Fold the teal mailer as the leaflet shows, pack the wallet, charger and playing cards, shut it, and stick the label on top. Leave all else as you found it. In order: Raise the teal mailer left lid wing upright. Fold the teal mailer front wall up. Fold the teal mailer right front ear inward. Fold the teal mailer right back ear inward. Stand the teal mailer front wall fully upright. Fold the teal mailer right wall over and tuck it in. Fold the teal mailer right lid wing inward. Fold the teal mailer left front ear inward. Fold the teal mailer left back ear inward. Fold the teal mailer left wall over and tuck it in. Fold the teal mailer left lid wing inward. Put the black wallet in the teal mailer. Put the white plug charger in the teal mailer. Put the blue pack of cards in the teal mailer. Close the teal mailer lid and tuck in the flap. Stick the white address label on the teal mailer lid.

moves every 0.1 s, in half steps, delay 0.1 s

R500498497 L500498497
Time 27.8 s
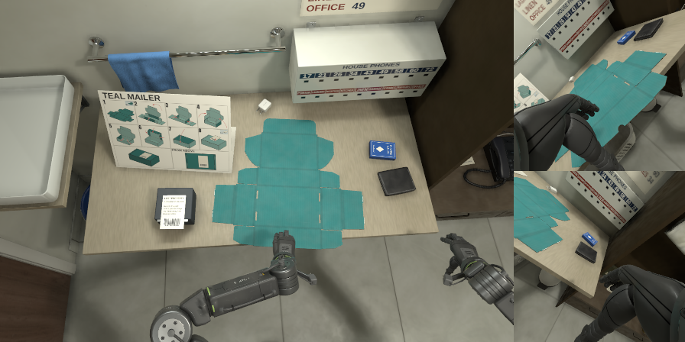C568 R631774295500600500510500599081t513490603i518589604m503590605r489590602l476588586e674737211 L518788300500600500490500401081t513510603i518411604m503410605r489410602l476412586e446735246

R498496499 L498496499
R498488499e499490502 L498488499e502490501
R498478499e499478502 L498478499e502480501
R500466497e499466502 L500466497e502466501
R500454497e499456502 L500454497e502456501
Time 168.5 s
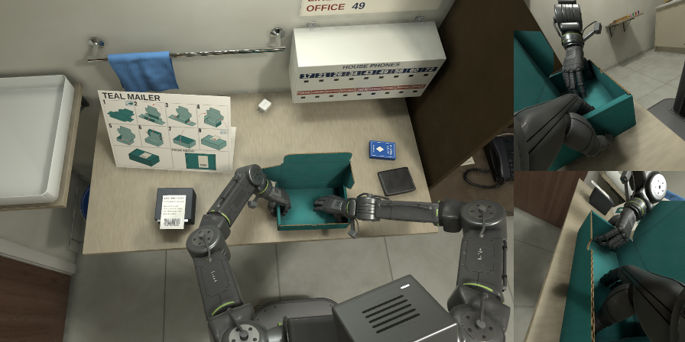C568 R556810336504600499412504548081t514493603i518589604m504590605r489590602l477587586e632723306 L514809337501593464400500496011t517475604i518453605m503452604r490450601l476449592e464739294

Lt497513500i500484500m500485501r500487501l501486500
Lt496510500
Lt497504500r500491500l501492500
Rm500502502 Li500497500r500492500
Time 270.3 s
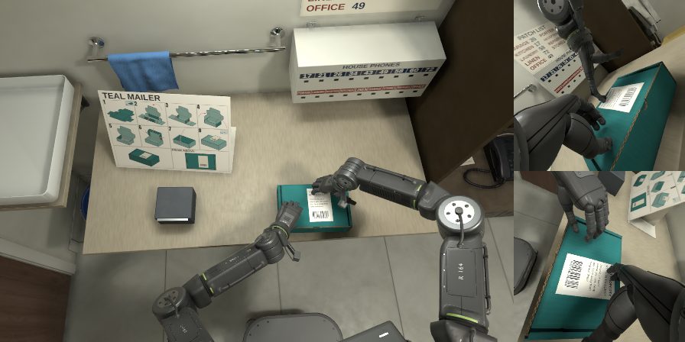C568 R560789342540590480421545541081t512469589i518610589m503609592r489611587l474605569e610703301 L525793330517594530454534418019t515475603i518444605m503444605r490443602l476441591e444752256

R558510452495498496500m502498502e551486483
R533510436m502497503 Lt497504501
R492510441 Lt497505501
R456508453m502494504 Lt497505501
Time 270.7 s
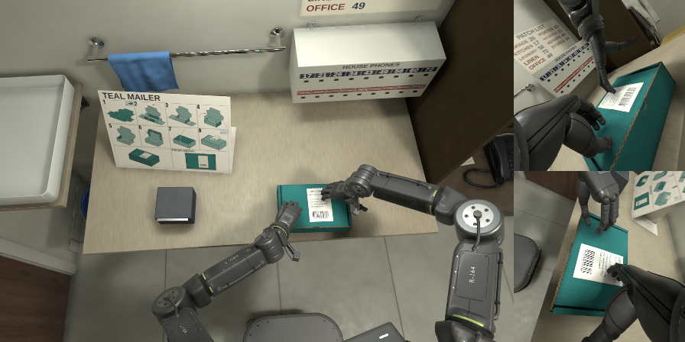C568 R565789336539590481420544541081t512469589i518610589m501612590r489611587l474605569e617700298 L525793330517594530454534418020t514476604i518444605m503444605r490443602l476441591e444752257

R433508465 Lt497505501
R426508464m505496503 Lt497505501
R445508451m505501501r501500500e459496515 Lt497506501
R472508437m506504500e485490506
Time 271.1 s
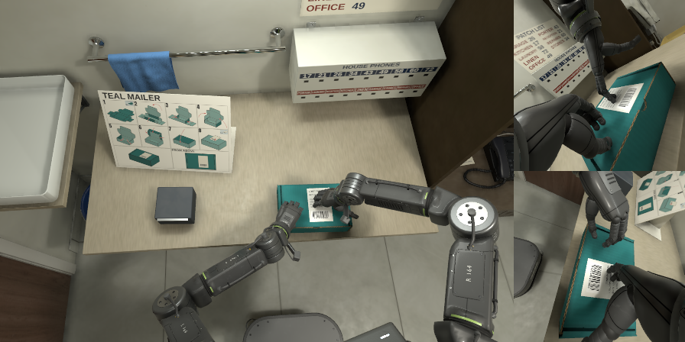C568 R555789331540589480421545541081t512469589i518610589m501602594r489611587l474605569e612700300 L525793330517594529454534418020t513476604i518444605m503444605r490443602l476441591e444752257

R513508438m506507499 Lt496507502
R547508450m506507498
R574508468m506505499
R582506483m505501501 L500506500t495508501
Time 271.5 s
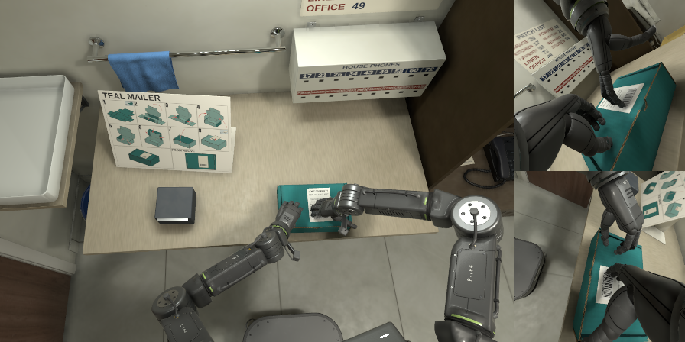C568 R560789323540590480420544541081t512469589i518610589m508616588r490611587l474605569e616698298 L525792330517594530454534418020t514476605i518444605m503444605r490443602l476441591e444752256

R567494491m502497503 L500490500
R544482495m499494504 L500474500t495509500
R521480497497500495500m497492505 L497472500
Rm497495503 L498478499t500501500
